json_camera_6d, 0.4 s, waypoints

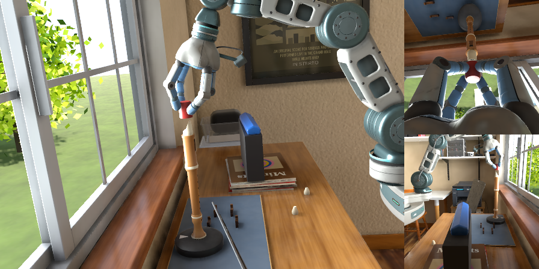R -38 -71 923, -26 93 26, -80 -5 -60, 26, tips 0 -20 156, 23 0 156, 0 25 156, -21 0 156. Base. Camera 536, -9 -97 -24
{"arm": {"position": [-0.038, -0.071, 0.923], "rotation": [0.543, 0.365, -0.756, -0.799, -0.050, -0.599], "gripper": 0.026, "thumb": [0.000, -0.020, 0.156], "index": [0.023, 0.000, 0.156], "middle": [0.000, 0.025, 0.156], "ring": [-0.021, 0.000, 0.156]}, "base": [0.000, 0.000, 0.000]}

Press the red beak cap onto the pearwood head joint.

{"arm": {"position": [-0.038, -0.069, 0.923], "rotation": [0.543, 0.365, -0.756, -0.798, -0.056, -0.600], "gripper": 0.011, "thumb": [0.000, 0.006, 0.141], "index": [-0.019, 0.002, 0.125], "middle": [0.001, -0.018, 0.123], "ring": [0.019, 0.002, 0.127]}, "base": [0.000, 0.000, 0.000]}
